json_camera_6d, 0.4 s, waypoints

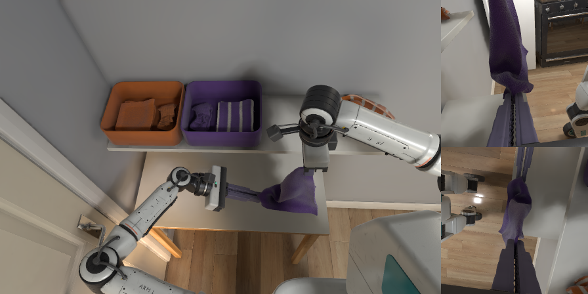R 224 57 758, 17 51 85, 7 -86 50, 3. L 116 159 945, 92 25 31, -6 86 -51, 4. Base. Camera 1923, -8 -51 -86
{"right": {"position": [0.224, 0.057, 0.758], "rotation": [-0.983, 0.025, 0.182, 0.071, -0.863, 0.501], "gripper": 0.003}, "left": {"position": [0.116, 0.159, 0.945], "rotation": [0.391, -0.450, -0.803, -0.061, 0.858, -0.510], "gripper": 0.004}, "base": [0.000, 0.000, 0.000]}

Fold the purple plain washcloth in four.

{"right": {"position": [0.224, 0.057, 0.758], "rotation": [-0.983, 0.025, 0.182, 0.071, -0.863, 0.501], "gripper": 0.005}, "left": {"position": [0.117, 0.159, 0.944], "rotation": [0.394, -0.445, -0.804, -0.068, 0.858, -0.508], "gripper": 0.006}, "base": [0.000, 0.000, 0.000]}
